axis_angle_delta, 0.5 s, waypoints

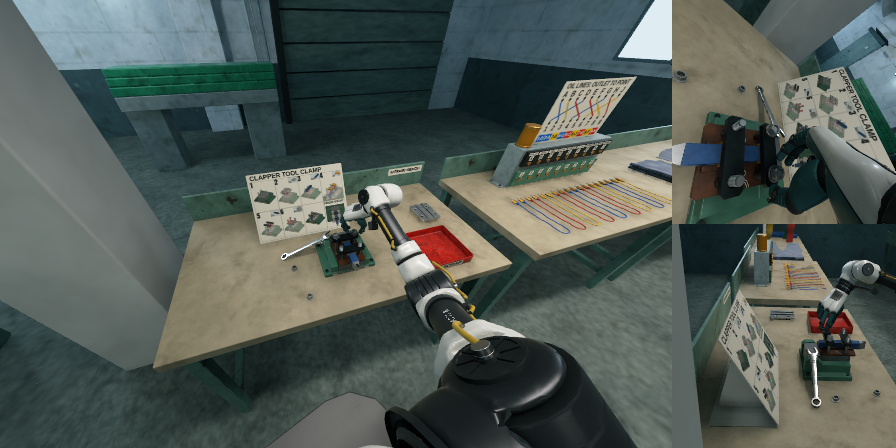R 566 -449 998, 14 -19 -97, 78 62 -1, 33, tips 15 22 125, 24 71 126, 6 71 125, -10 41 66, -21 39 59. Base. Camera 64 -51 1568, 65 -41 -65, -53 -85 0

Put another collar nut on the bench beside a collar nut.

position: 0.1 0.0 -0.4; rotation: -0.57 -0.78 0.24 0.1; gripper: 3.1; thumb: 0.0 0.3 0.0; index: 0.0 -0.3 0.0; middle: 0.0 -0.2 0.0; ring: 0.0 0.0 0.0; little: -0.1 0.0 -0.1
